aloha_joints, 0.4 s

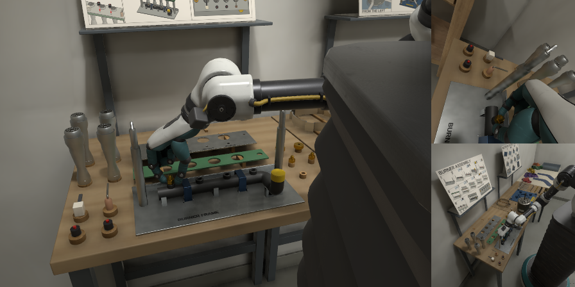R joints -17 27 106 18 -51 12, 364 -362 56, 0 -1 -100, 100 -3 0, 7, tips 15 31 124, 16 62 125, 7 44 64, -9 41 57, -22 41 52. Torso joints 462. Base. Camera 191 156 393, 13 -89 -44, -99 -14 -2
[-0.301, 0.476, 1.857, 0.313, -0.897, 0.211, 0.07, 0.015, 0.031, 0.124, 0.016, 0.062, 0.125, 0.007, 0.044, 0.064, -0.009, 0.041, 0.057, -0.022, 0.041, 0.052, 0.462, 0.000, 0.000, 0.000]

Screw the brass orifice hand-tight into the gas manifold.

[-0.198, 0.701, 1.746, 1.097, -0.996, -0.734, 0.08, 0.015, 0.030, 0.124, 0.016, 0.062, 0.125, 0.007, 0.042, 0.070, -0.010, 0.041, 0.062, -0.022, 0.041, 0.056, 0.462, 0.000, 0.000, 0.000]
